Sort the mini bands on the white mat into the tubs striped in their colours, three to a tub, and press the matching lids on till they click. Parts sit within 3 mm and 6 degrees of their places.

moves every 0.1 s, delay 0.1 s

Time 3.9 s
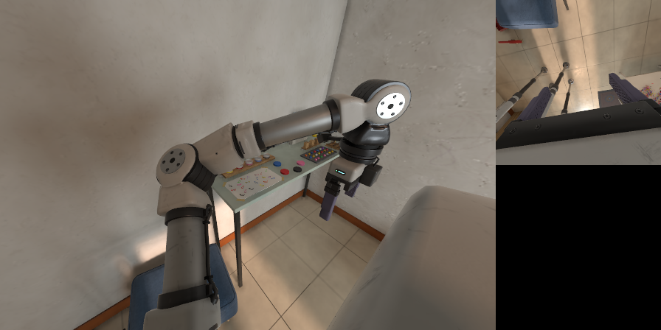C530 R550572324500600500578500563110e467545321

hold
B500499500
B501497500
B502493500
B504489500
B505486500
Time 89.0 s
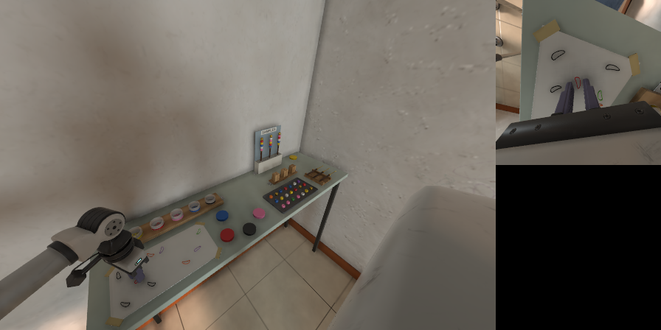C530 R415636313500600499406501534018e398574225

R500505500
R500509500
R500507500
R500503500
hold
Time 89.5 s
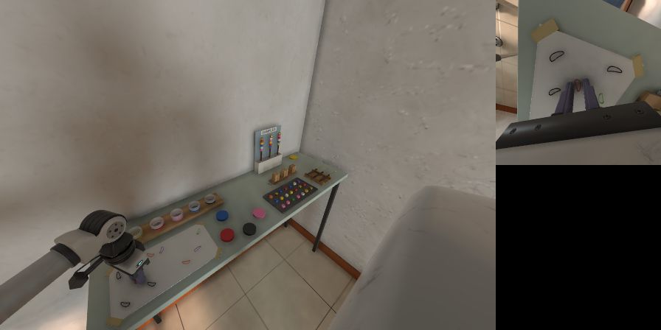C530 R415638313500600499406501534018e398575225

R500500500500500500488
R500501500
hold
hold
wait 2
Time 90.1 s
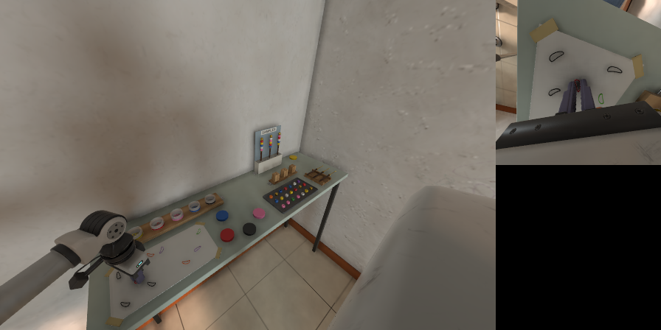C530 R415638313500600499406500534009e398575225

hold
R501501500500500500497
R501501500500500500497
R501501500500500500497
R500501500500500500497
R500497500500500500497
R501491500
R500487506500505500500
R497488517500514500500
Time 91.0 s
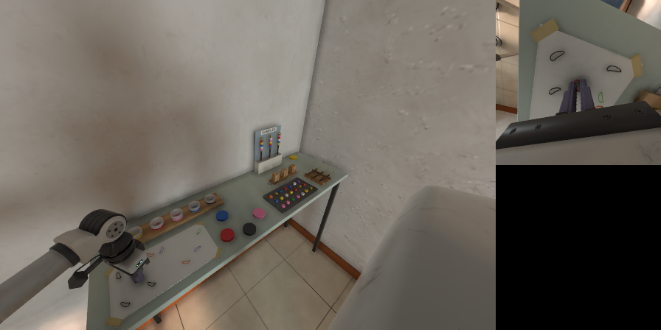C530 R415636313500600500406500534009e398574225

R496490528500522500500e496502527
R495492533500529500500
R495494535500533500500
R495494535500536500500
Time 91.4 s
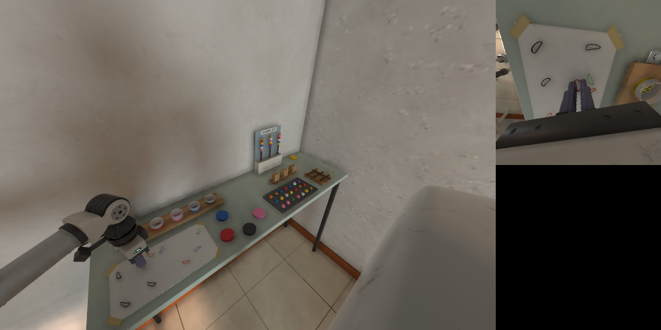C530 R413632323500600500420500560009e397574235

R495494535500537500500
R495493535500538500500
R495493535500538500500
R495494536501538500500
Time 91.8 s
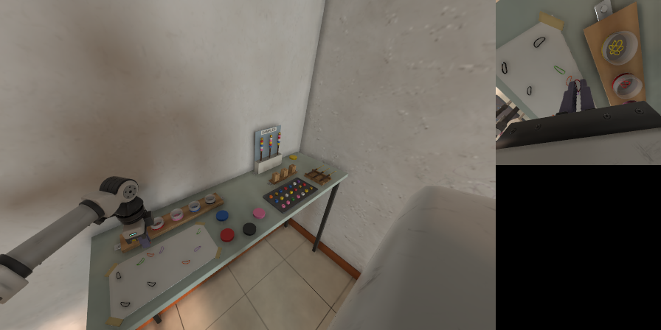C530 R411629338501600499462501593009e397574250

R495495535501535500500
R495496533500531501500
R496497529500526501500
R497500523501520500500
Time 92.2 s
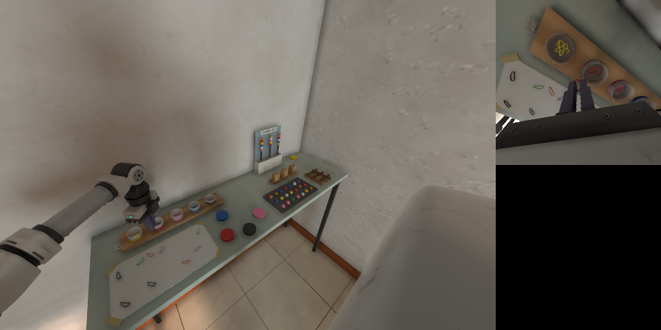C530 R409627353500600499512501599009e399574264

R497503515501513500500
R498507507
R500512502
R500516500
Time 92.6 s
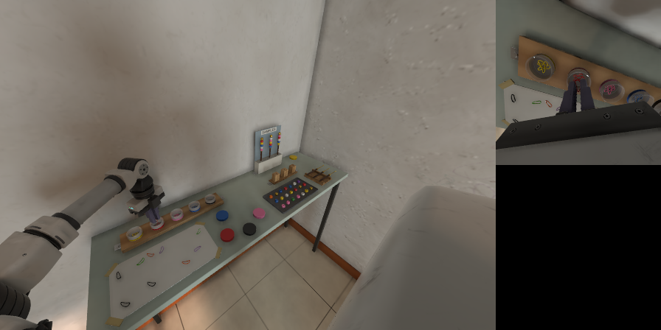C530 R407628360500600499532501595009e401575270

R500515499
R500510500
R500505500
R500502500
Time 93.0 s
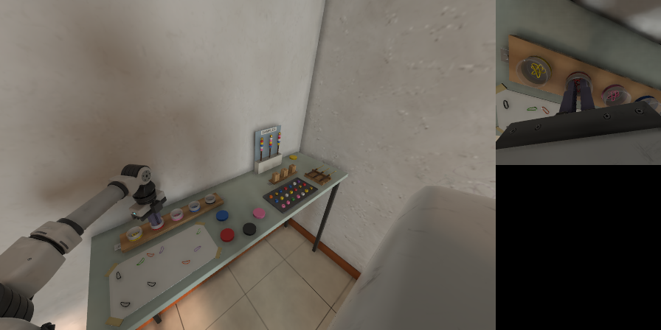C530 R407634359500600499532501595008e401578270

hold
hold
R500500500500500500504
hold
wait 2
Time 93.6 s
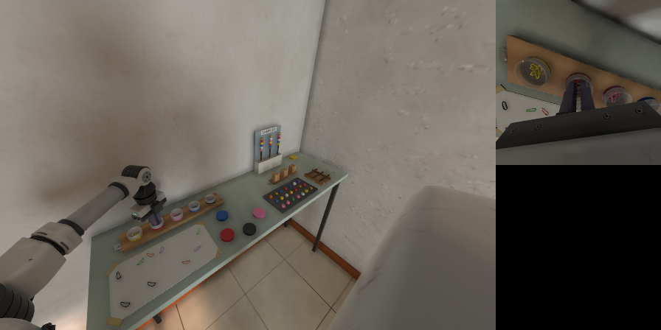C530 R407635359500600500532500595011e401578270

hold
hold
R500496500
R500492500
R500484500
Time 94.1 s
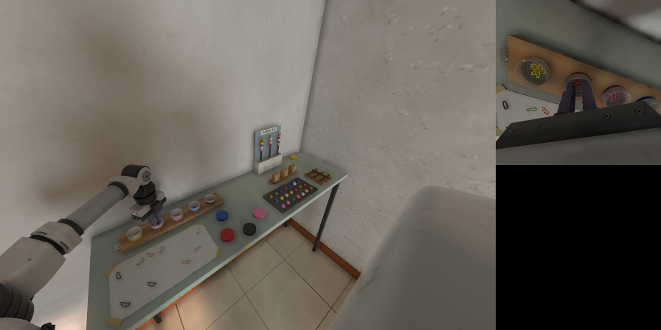C530 R407634359500600499532500595012e401578270

R501479497
R502483481500497500500
R504492463500494500506
R504499450500493500500
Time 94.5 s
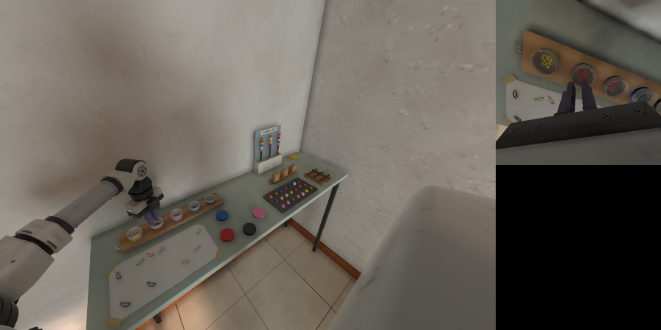C530 R408627354500600500529500596012e400574267

R505504445500493500500
R506508444499492499500e494506448
R506510444499492499500e497509447
R506510443499493499500
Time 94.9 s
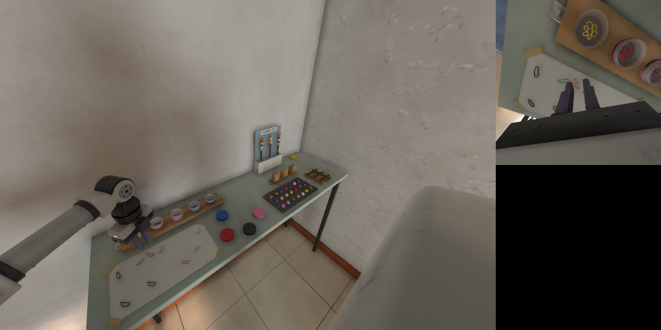C530 R411628332500600500519500598018e397574246

R506509443500493500500
R506509445500492500500
R505509449499492499500
R504508458499493499500
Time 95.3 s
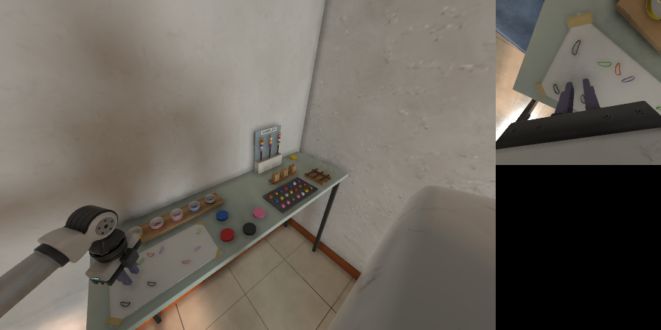C530 R413632308500600500508500600018e398577222

R503507469499494500500
R502506483
R500505494
R500503500
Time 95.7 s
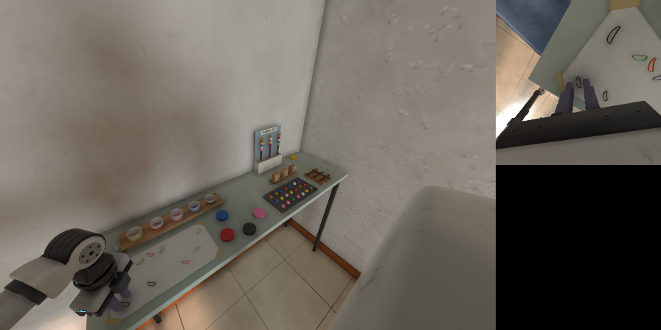C530 R415635297500600500501500600018e402579209

hold
hold
hold
R500505500
R500509500
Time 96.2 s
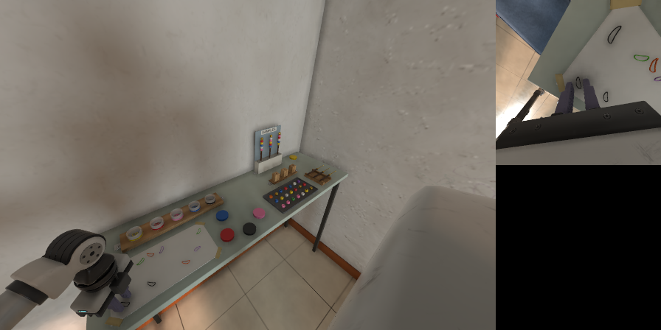C530 R414635297500600499501501600018e402579209

R500508500
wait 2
R500500500500500500488
R500501500
hold
